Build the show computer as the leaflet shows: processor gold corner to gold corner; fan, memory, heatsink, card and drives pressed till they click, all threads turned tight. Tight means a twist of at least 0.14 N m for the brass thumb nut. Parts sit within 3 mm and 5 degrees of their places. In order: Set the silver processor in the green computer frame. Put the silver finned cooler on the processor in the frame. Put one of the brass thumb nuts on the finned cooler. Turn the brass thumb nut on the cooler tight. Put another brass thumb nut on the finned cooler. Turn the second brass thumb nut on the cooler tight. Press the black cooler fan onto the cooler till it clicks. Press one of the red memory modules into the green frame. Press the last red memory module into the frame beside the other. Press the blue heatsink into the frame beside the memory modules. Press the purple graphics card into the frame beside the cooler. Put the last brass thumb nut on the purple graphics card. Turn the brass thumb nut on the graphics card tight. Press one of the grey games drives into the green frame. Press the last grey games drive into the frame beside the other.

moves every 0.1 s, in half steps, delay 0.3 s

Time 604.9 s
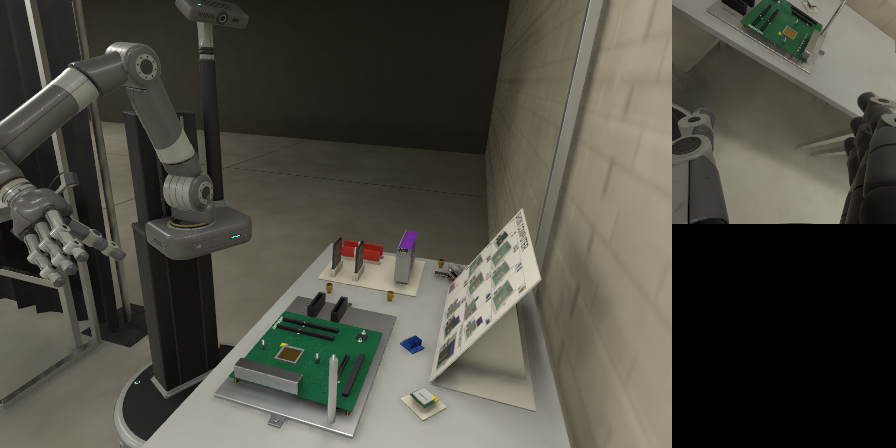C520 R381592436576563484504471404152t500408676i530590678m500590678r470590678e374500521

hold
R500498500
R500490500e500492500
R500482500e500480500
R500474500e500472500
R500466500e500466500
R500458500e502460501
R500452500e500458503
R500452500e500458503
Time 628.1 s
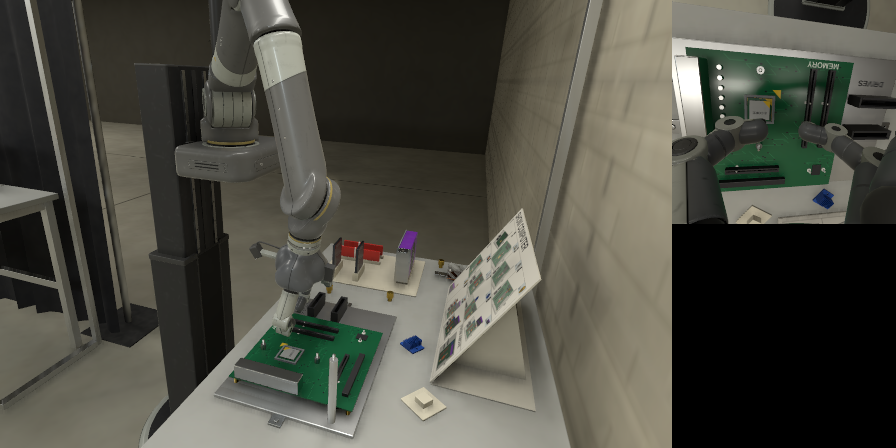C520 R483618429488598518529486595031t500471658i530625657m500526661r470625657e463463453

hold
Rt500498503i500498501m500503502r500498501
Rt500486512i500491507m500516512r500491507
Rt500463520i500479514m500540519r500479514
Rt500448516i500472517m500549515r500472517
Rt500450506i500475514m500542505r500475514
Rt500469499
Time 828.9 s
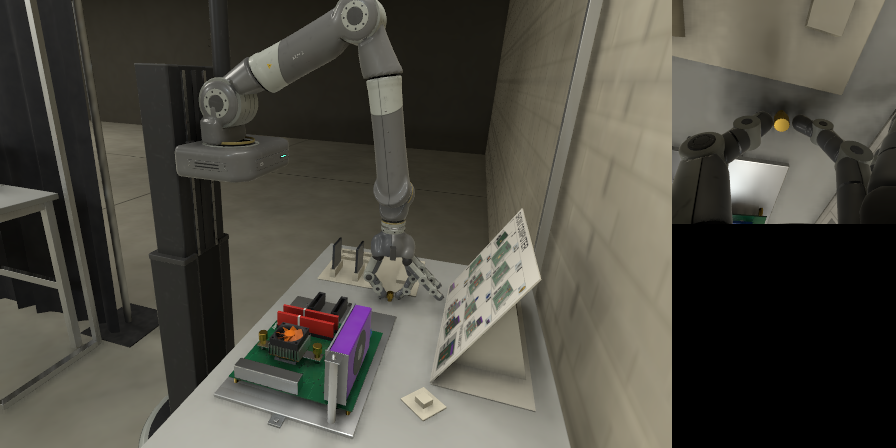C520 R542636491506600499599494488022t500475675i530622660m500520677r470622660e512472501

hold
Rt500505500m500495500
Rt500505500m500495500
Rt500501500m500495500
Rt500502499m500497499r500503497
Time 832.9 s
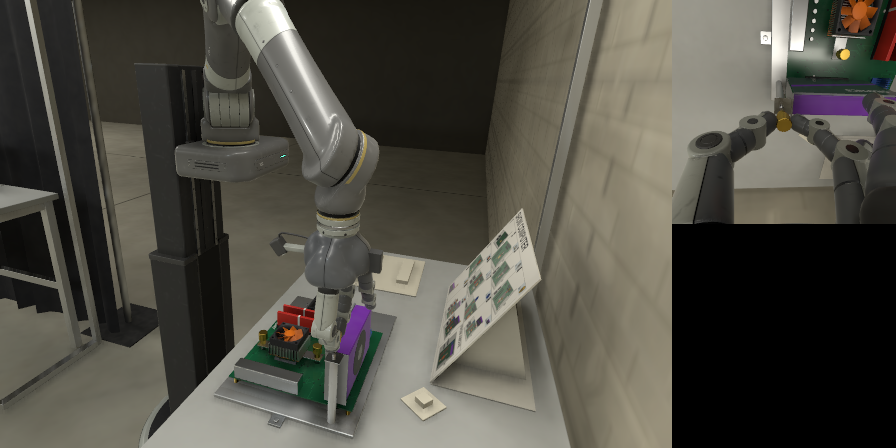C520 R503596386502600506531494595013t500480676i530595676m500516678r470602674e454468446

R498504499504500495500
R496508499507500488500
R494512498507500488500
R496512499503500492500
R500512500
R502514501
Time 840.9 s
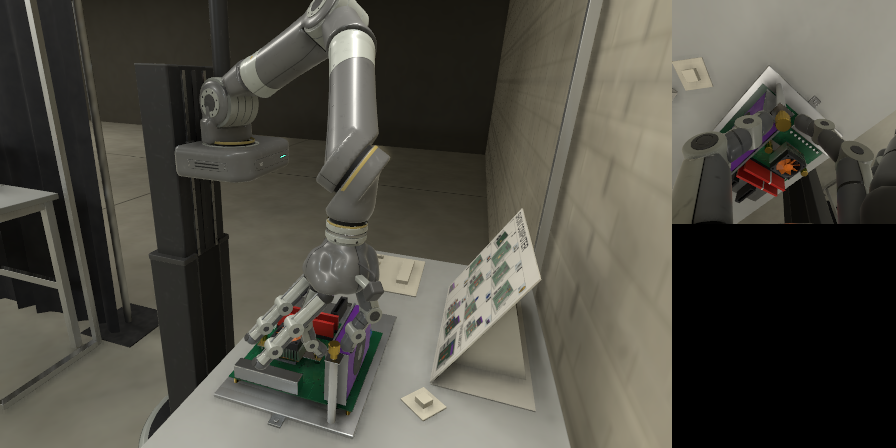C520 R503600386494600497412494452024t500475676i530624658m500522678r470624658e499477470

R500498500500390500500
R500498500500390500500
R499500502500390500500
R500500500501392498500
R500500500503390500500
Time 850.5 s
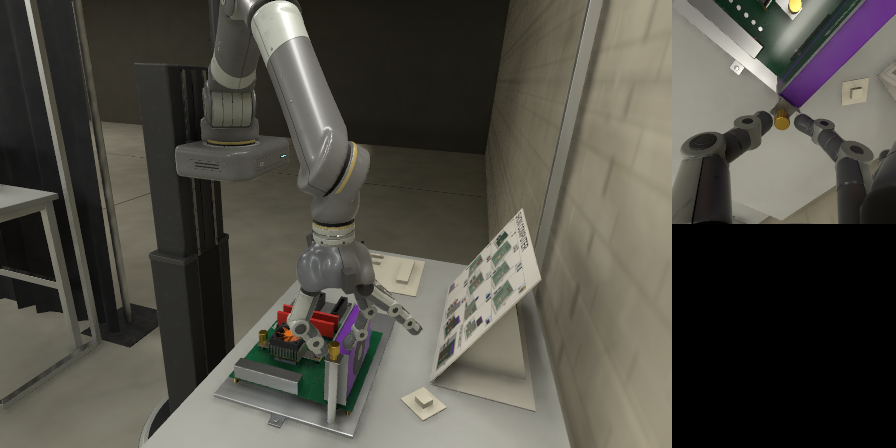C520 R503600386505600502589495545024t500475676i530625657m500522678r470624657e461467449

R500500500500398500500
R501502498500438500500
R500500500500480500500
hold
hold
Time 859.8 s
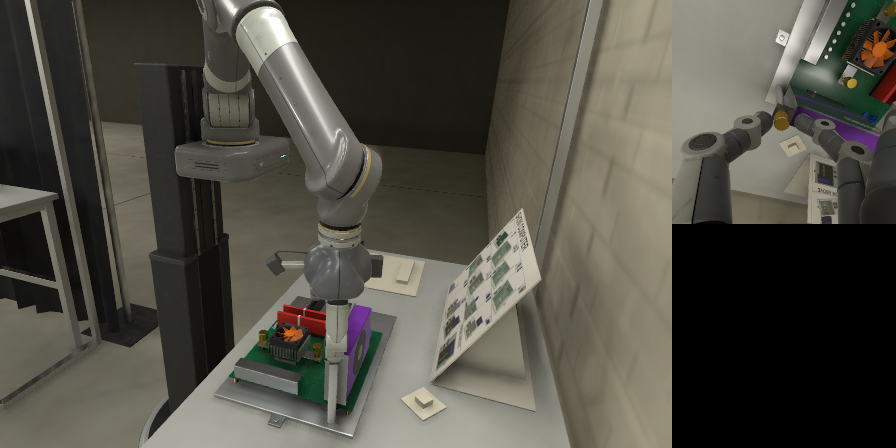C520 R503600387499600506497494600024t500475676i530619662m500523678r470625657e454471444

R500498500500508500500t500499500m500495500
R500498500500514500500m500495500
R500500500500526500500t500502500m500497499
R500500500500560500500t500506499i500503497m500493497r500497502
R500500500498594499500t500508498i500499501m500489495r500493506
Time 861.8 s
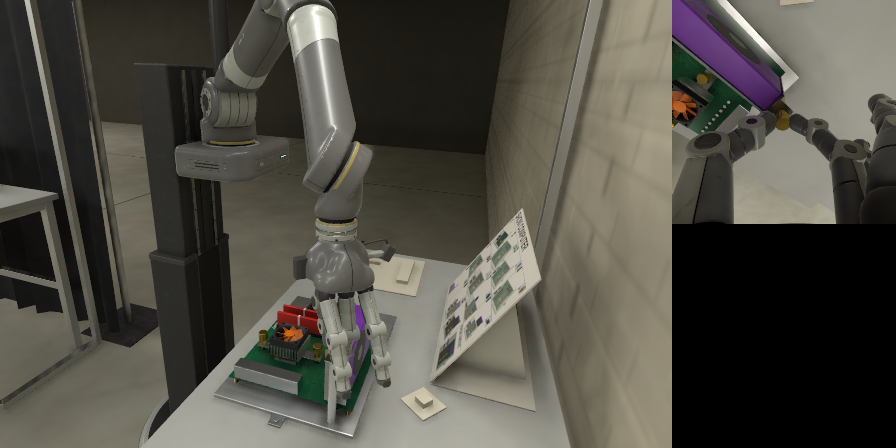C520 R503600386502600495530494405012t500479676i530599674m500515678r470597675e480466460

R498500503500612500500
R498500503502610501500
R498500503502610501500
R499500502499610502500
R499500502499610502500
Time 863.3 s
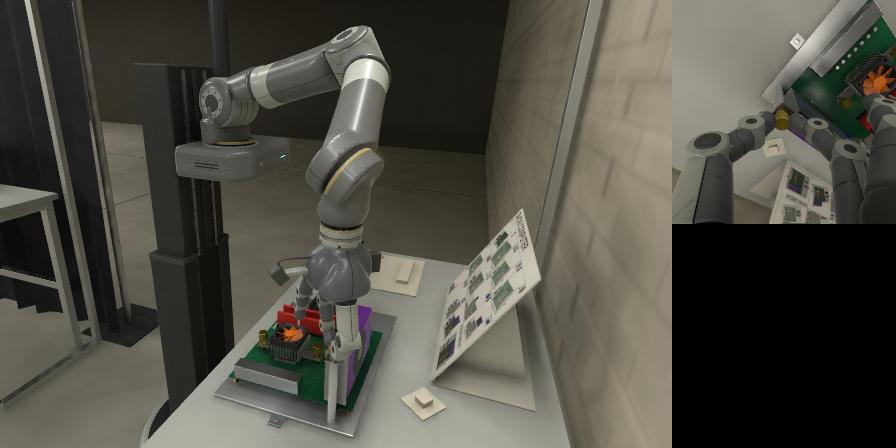C520 R503600386499600506477494597013t500479676i530596676m500515678r470594676e510494474

hold
hold
R503500500500496500500t500506498i500499500m500492497
R503500500500494500500t500502499m500497499
R503500500500492500500t500499500i500501500m500501500
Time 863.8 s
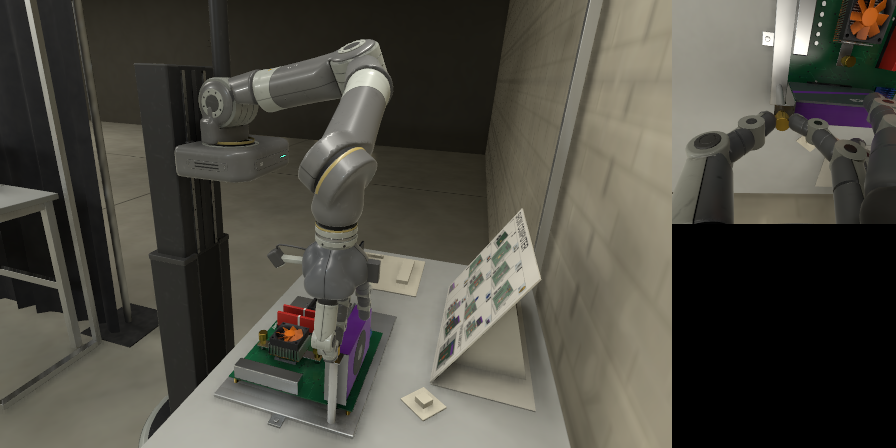C520 R503600387501600506526494596013t500479676i530596676m500515678r470594676e512499475

R502500501500490500500t500498500i500501500m500502500
R500500500500484500500t500496500m500503500
R500500500500472500500t500496500m500504500
R500500500500440500500m500503500
R499500502500410500500t500500499i500514492m500504500r500514493
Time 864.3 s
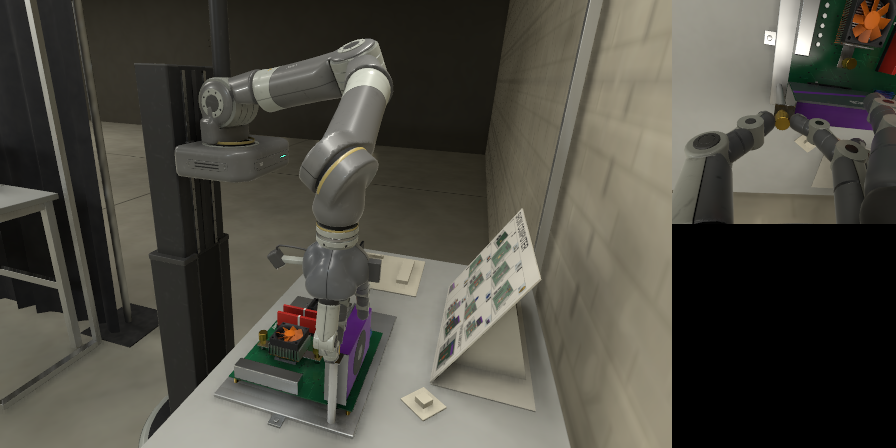C520 R503600386501600506521494598016t500477676i530596676m500517678r470594676e512498475

R498498499500398500500t500501500i500517490r500520489
R500498500500396500500i500516490r500522486
R502500501500394500500i500516489r500516489
R500500500500396500500i500513490r500511491
R498498499500396500500r500506495
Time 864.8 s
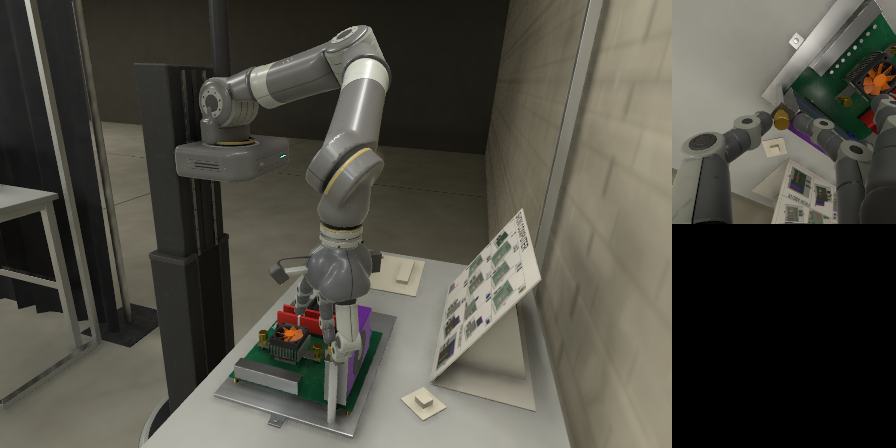C520 R502600386497600505459494591024t500475676i530606671m500522678r470606671e509492473

R500498500500396500500i500503497r500502498e481468495
R499500502500396500500i500504496
R502500501500404500500r500505496
R500498500500442500500
R498498499500480500500i500503497r500503497
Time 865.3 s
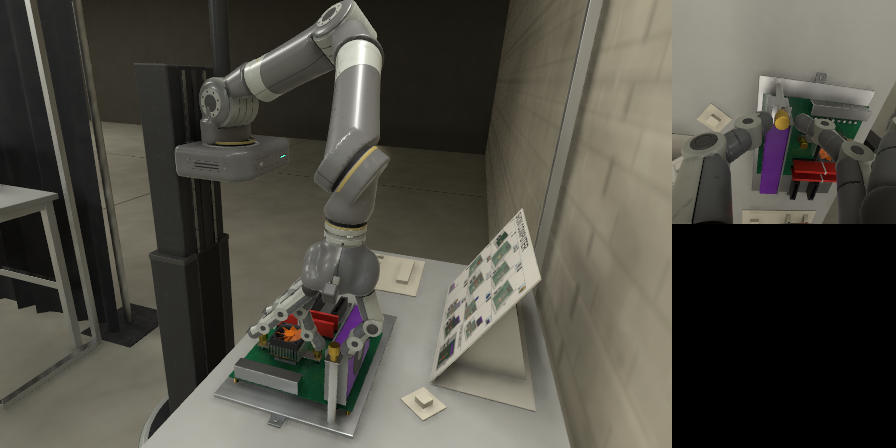C520 R502600386494600501401494513024t500475676i530621660m500523678r470620661e503482472

R500500500
hold
Ri500503497
hold
R500500500500502500500t500505500i500505496m500494500
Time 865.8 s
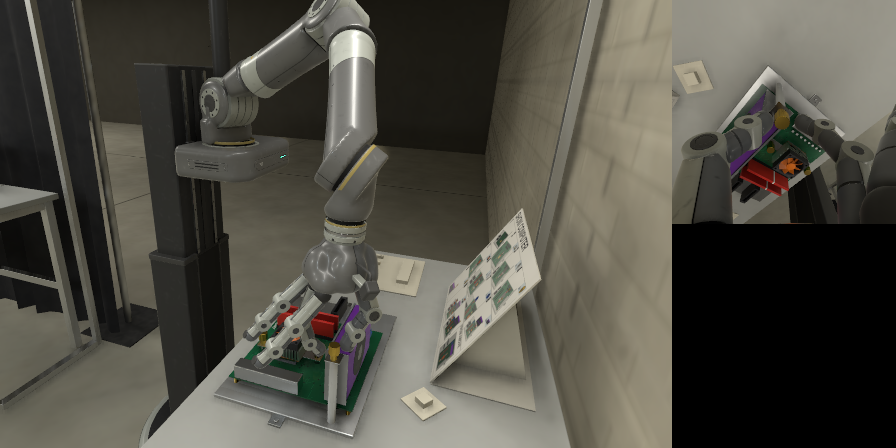C520 R503600386495600498406494466024t500475676i530620661m500523678r470624657e499477470

R500500500500504500500
R500500500500506500500t500505500m500494500
R499500502500508500500t500500499m500494500
R499500502500512500500t500502499m500498499
R500500500500518500500t500505498i500501499m500494497r500498502
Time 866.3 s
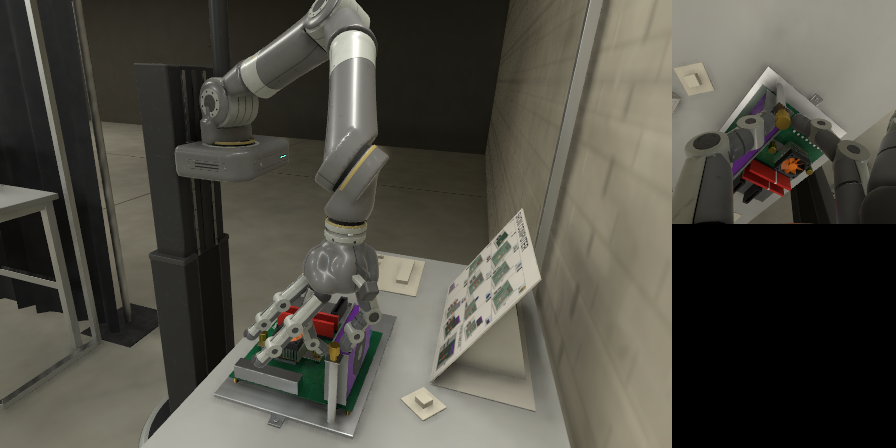C520 R503600386495600498405494468017t500478676i530622660m500518678r470625657e500478470

R500500500500528500500t500508498i500497502m500491496r500493506
R500500500500542500500t500510497i500493506m500489495r500493506
R500498500500540500500t500509497i500492507m500489496r500492506
R498498499500520500500i500494505r500492506
Ri500495504r500492506
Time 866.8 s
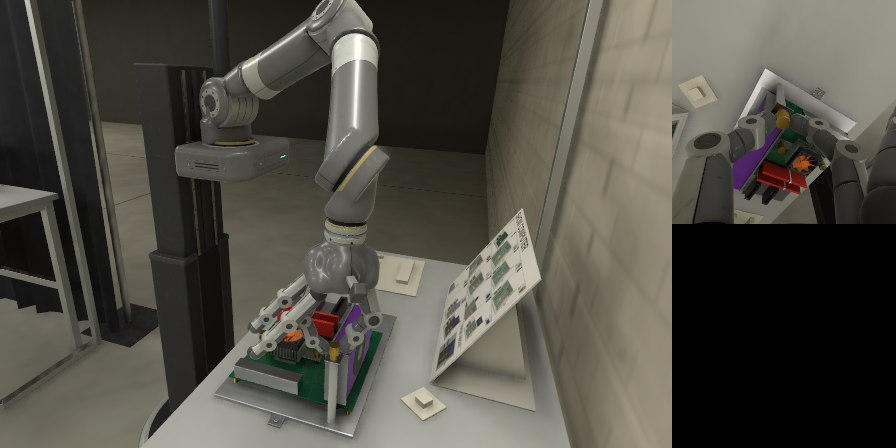C520 R503600386494600499401494487013t500479676i530619662m500516678r470621660e501479471

Ri500496503r500492505
Ri500497502r500492505
Rt500504499i500499500m500495498r500498501
R498498499500496500500t500499500i500502499m500499500r500505497
R500498500500494500500t500498500m500502500
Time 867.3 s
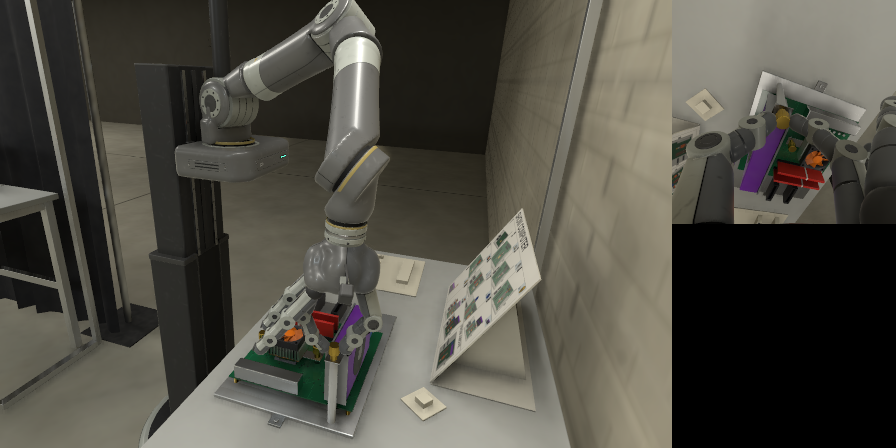C520 R503600386494600500400494501013t500480676i530610669m500516678r470609669e502481471

R500498500500494500500t500497500i500501499m500503500
R499498502500490500500t500497500i500501500m500504500
R499500502500482500500m500503500
R500500500500476500500t500499500i500504498m500503500r500503498
R500500500500474500500i500508494r500508494
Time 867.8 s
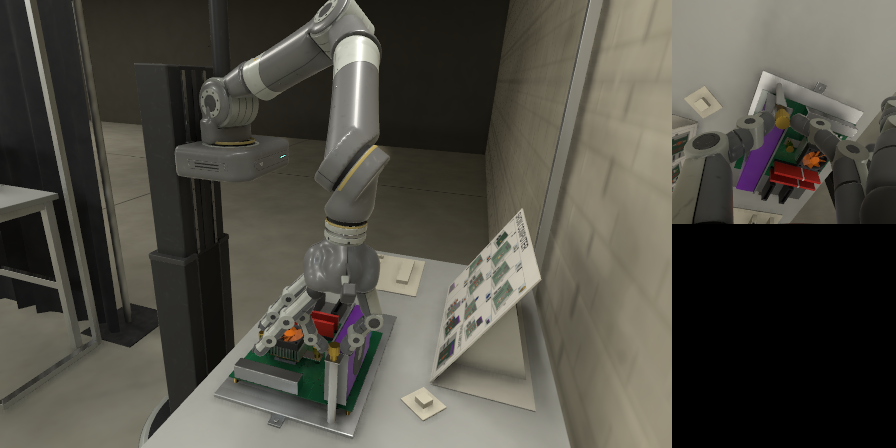C520 R503600386494600500400494496018t500477676i530610668m500518678r470612667e502481471

R502500501500478500500i500509492r500509493
Ri500505496m500501500r500508493
Ri500505496r500506495
Ri500505496
Ri500505495
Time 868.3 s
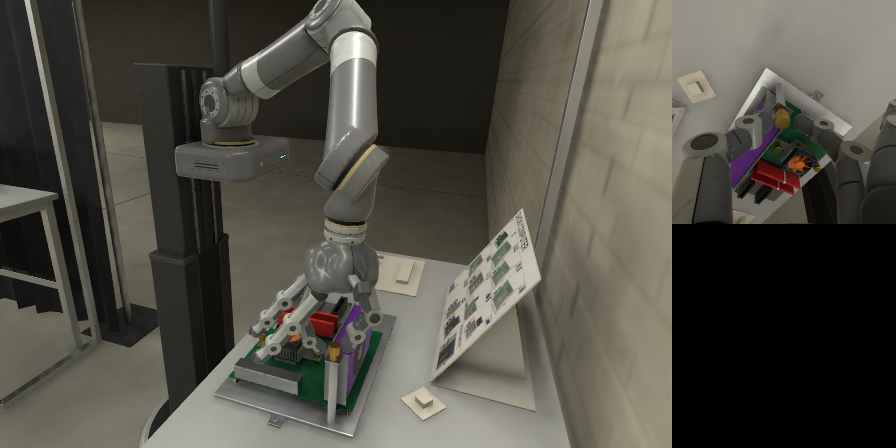C520 R503600386494600499403494476023t500475676i530616664m500521678r470620661e500478471

Ri500504496
Ri500504496
Ri500503497
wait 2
R500500500t500506500i500506495m500495500
hold
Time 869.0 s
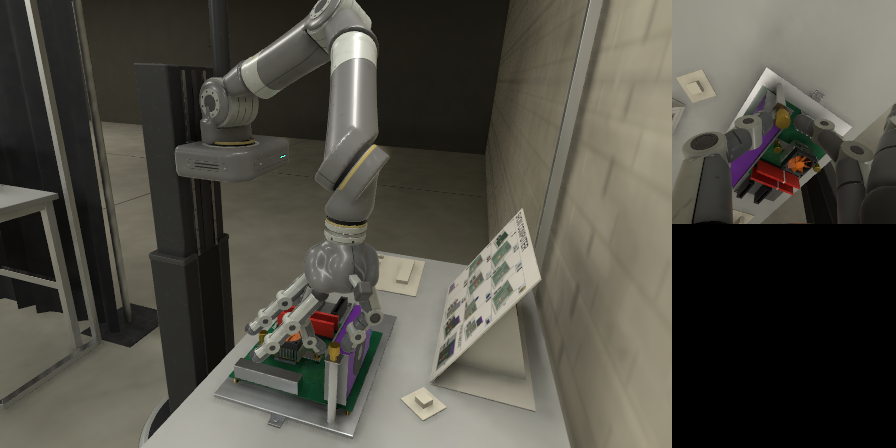C520 R503600386494600499403494476023t500475676i530619662m500522678r470625657e500478471

Rt500506500m500495500
Rt500500499m500495500
Rt500502499m500498499
Rt500512496i500498501m500485494r500498502
Rt500522491i500495505m500472486r500495505
Rt500527487i500493506m500464480r500491507
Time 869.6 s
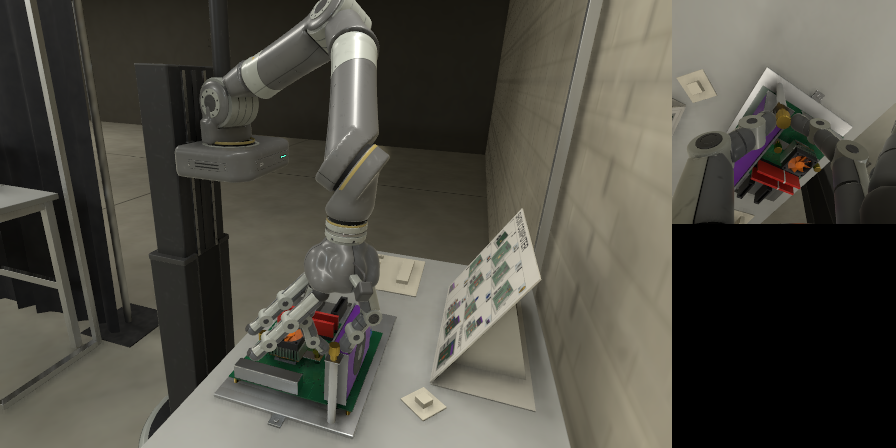C520 R503600386494600499403494476015t500478676i530624657m500517679r470624657e500478471

R498500499500510500500i500492506r500492507
R498498499500528500500i500492506m500464480r500492506
R498498499500542500500i500492506r500492506
R498498499500546500500i500492505r500492505
R497498500500546500500t500525488i500492505r500493505
R497498500500546500500i500492505r500494504
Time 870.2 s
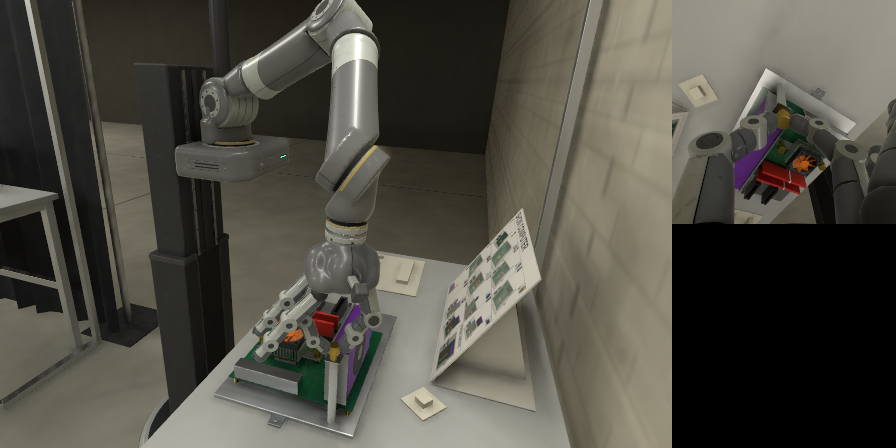C520 R503600386494600499401494486011t500481676i530614665m500515677r470615665e501480471

R498498499499536502500i500492504
Rr500500499
R497498500500504500500i500496502r500501499
Ri500495502r500499500
Rr500495503
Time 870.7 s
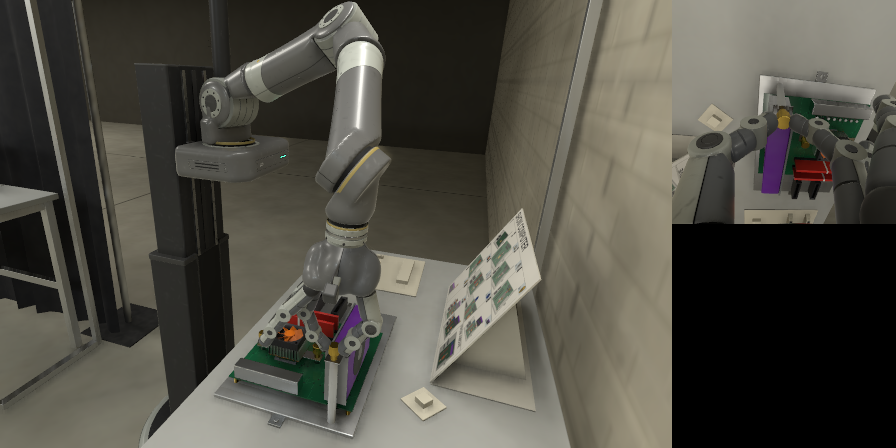C520 R503600386494600501404494526011t500481675i530603673m500515677r470604673e504484472

R497498500500510500500
R497498500500522500500
R497498500500530500500
R497498500500534500500
R498498499500528500500
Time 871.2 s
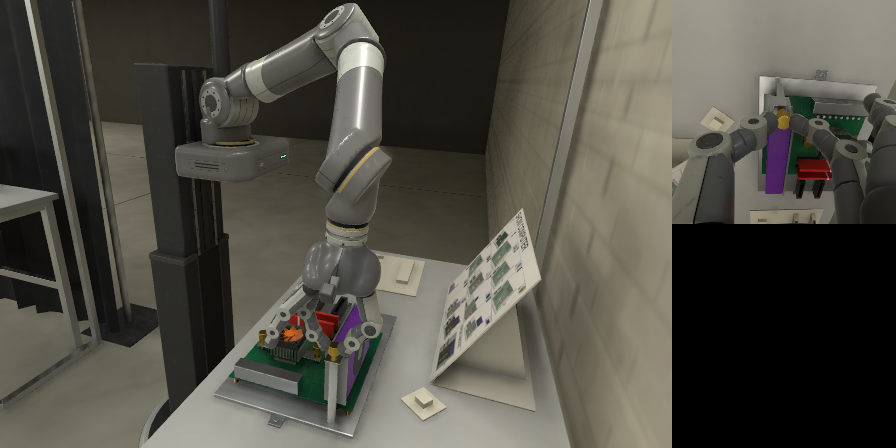C520 R503600386494600502405494529011t500481675i530595676m500515677r470601674e505484472

R497498498
hold
hold
R500500500500500500500
hold
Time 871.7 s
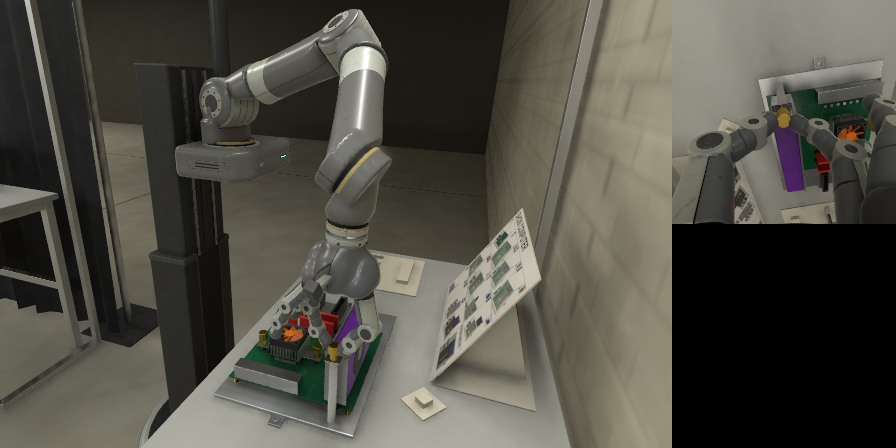C520 R503600387495600503413494550010t500482675i530595676m500515677r470600675e506486473

hold
hold
R500500500500500500500
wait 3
Rt500518493m500474488
Rt500505498m500492497
Rt500499500m500501500
Rt500498500m500502500
Rt500497500m500503500
Rt500496500m500503500
hold
Ri500505497m500502500r500505497
Ri500516492m500502500r500514491
Rt500499500i500517491m500502500r500514491
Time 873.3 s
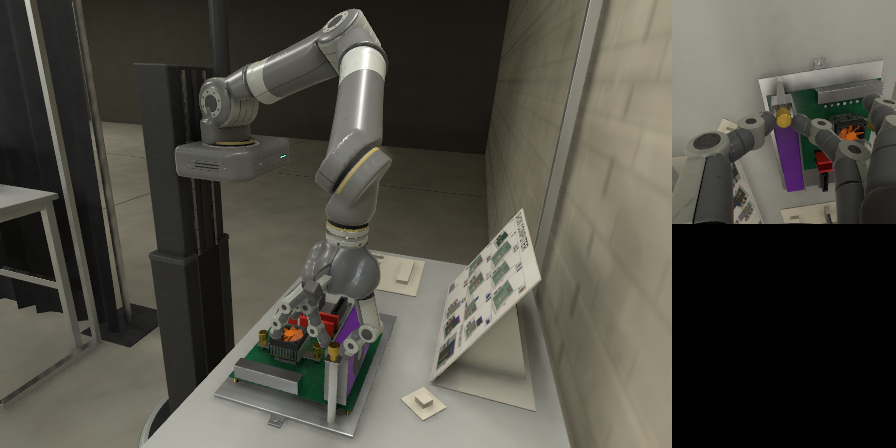C520 R503600387495600503413494549018t500478676i530595676m500519678r470600675e506486473

Ri500519488r500514490
Ri500514490r500513490
Ri500511491r500510492
hold
Ri500503497r500503497
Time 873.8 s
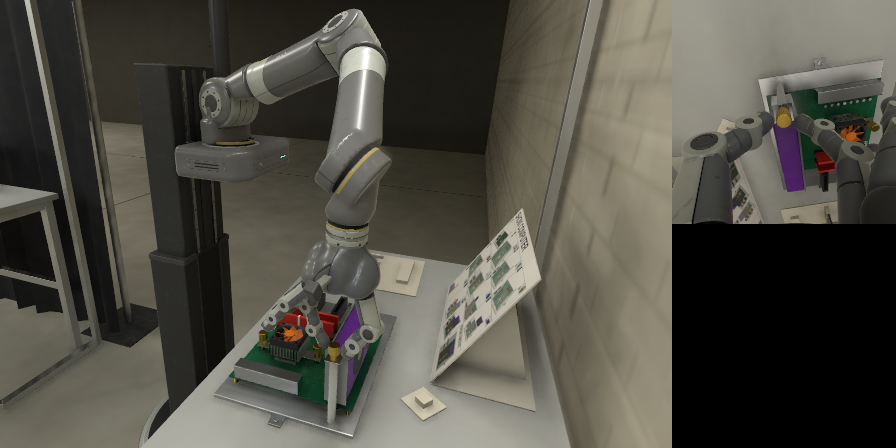C520 R503600387495600503413494549023t500476676i530613667m500522678r470614666e506486473

R500496500i500502498
R497484498500502500500r500501499
R495470496
R496458499
R499456502
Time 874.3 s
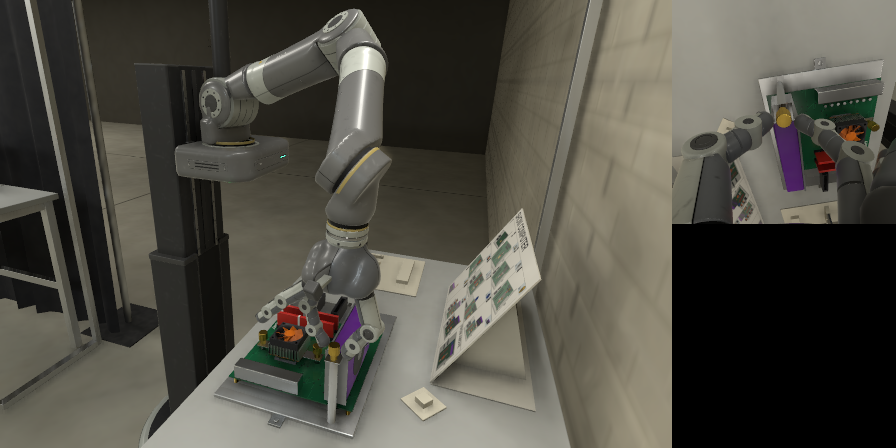C520 R503600387495600503413494549023t500476676i530624658m500522678r470624657e506486473

R500464500
R500478500
R500490500
hold
hold
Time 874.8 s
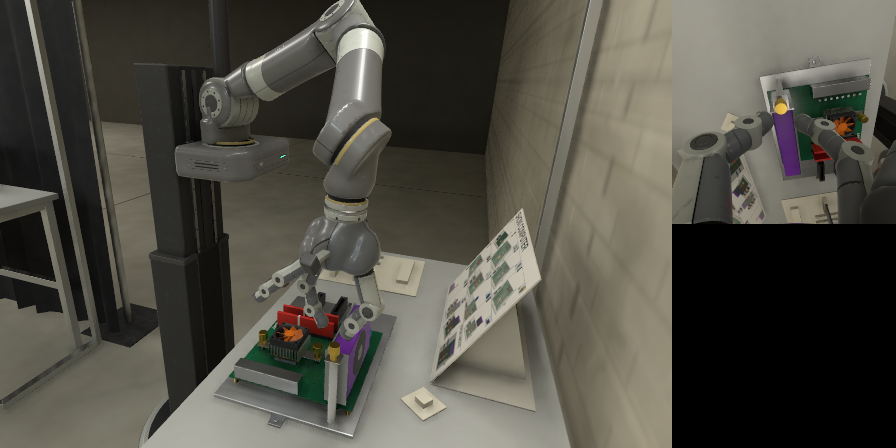C520 R503590386495600503414494550023t500476676i530624657m500522678r470625657e504481474

B499500500
B491500500
B477500500
B463500498
R492494501498500499500 B453500497
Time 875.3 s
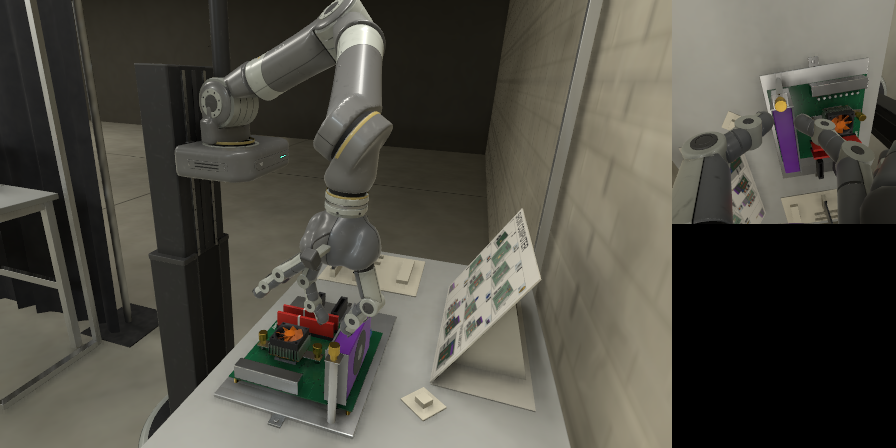C520 R503589387495600503414494550023t500476676i530624657m500522678r470625657e504480475

B446500497
B443500498
B445500498
B452500499
B462500499
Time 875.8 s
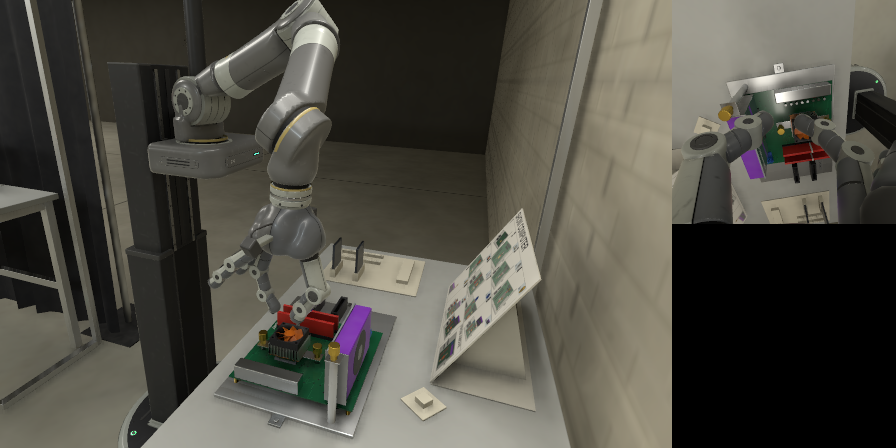C520 R480589394495600503414494550023t500476676i530624657m500522678r470625657e484480481

B475500499
B489500500
hold
hold
hold
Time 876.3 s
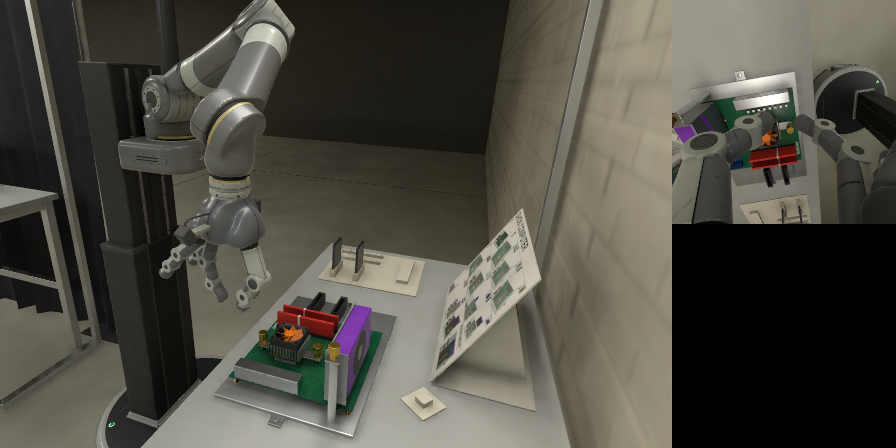C520 R459589400495600503414495551023t500476676i530624657m500522678r470625657e462480489

hold
hold
hold
R507502521500492500500t500496500m500504500
R513504543500484497500t500487500m500513500
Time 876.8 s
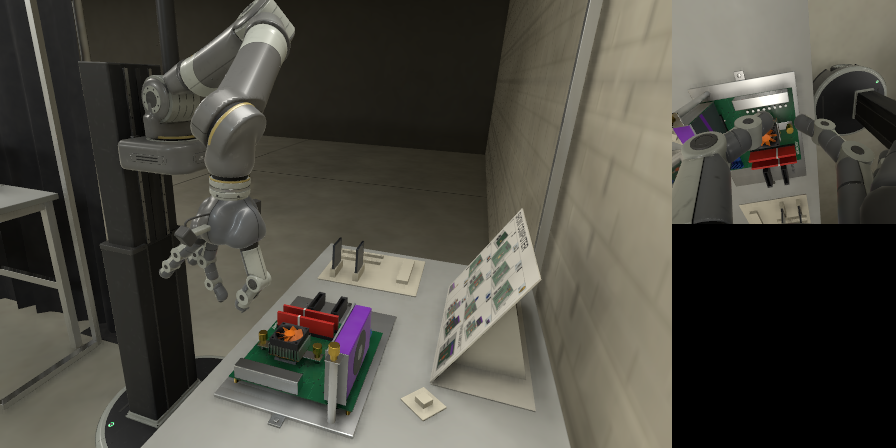C520 R459589400495600503414494550023t500476676i530624657m500522678r470625657e461480489

R523504568498474496500t500479500m500521500
R531508590498464496500t500474500m500525500
R536510607498458493500t500478500m500521500
R538510615498456493500
R538510618496454495500
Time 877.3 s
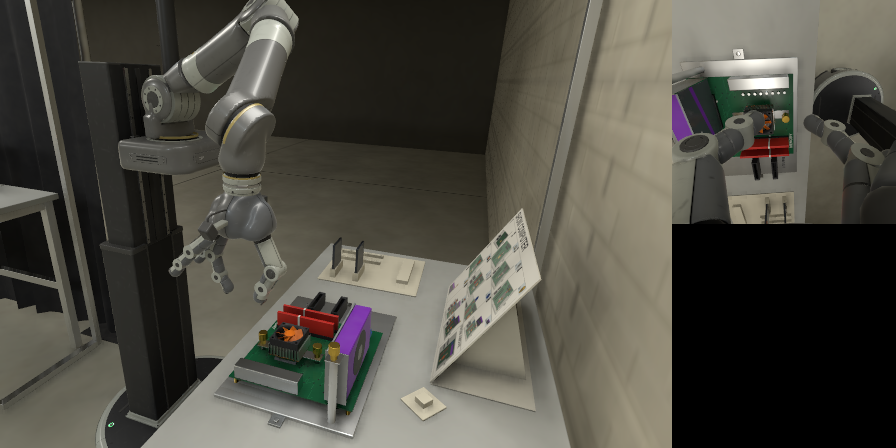C520 R463590412497600501407497536053t500462676i530624657m500538678r470625657e463475495

R539512619495454496500
R539514619495454496500
R539514616495454496500
R539514616495454496500
R538514618495454496500
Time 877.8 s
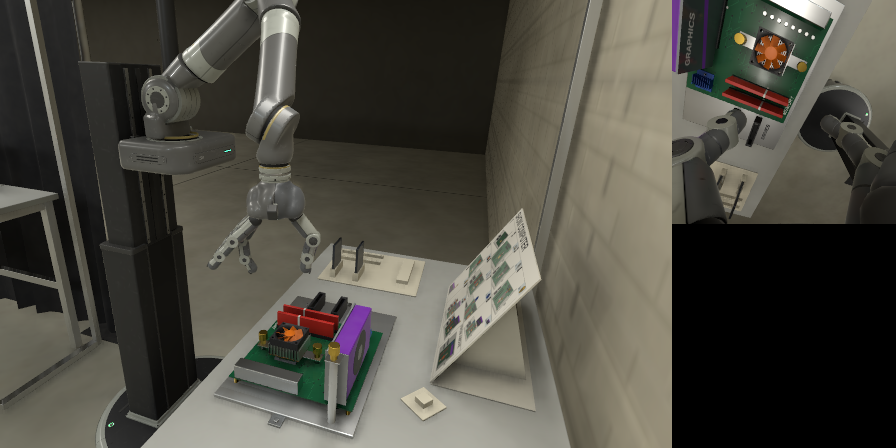C520 R475593443503600497400503493087t500444676i530624657m500554678r470625657e461459516

R539514619495454496500
R539514619494454498500
R539514616492456497500
R539516616492456497500
R539516616492454497500
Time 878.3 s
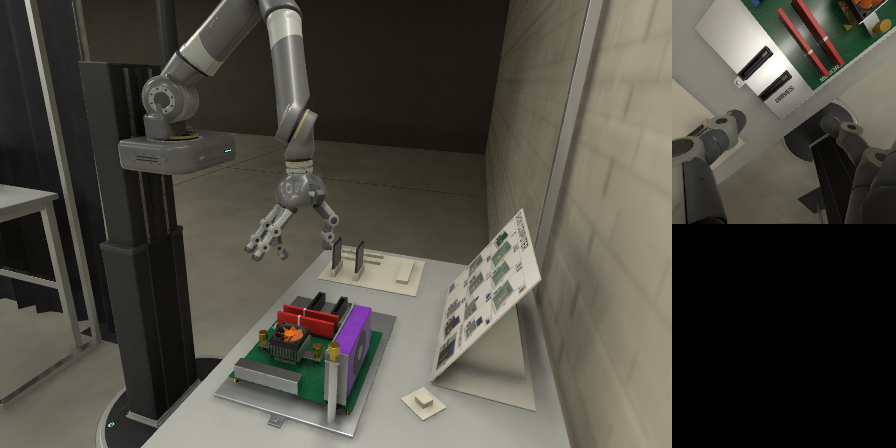C520 R486597476509599494414504450087t500444676i530624657m500554678r470625657e455450531

R539518616491454498500
R538518615491456498500
R535518608491458498500
R530518592491464498500
R524518574494472498500
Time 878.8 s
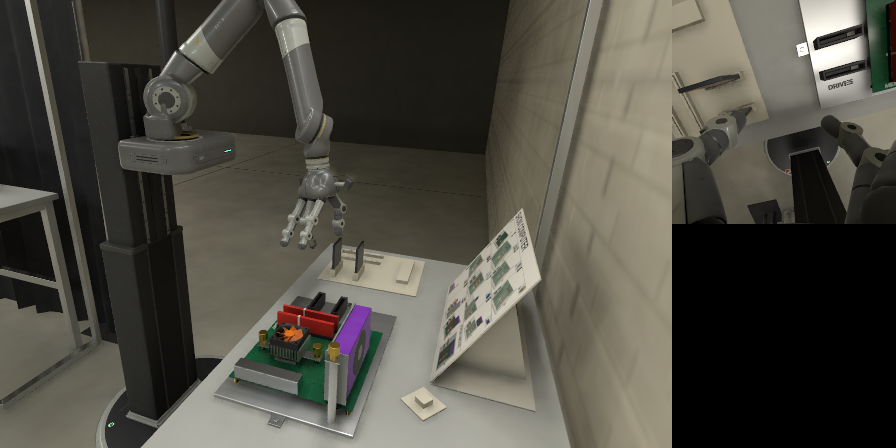C520 R497602508514599490443500418087t500444676i530624657m500554678r470625657e452447546

R516516551497482498500
R511514531498488499500
R506510515
hold
hold
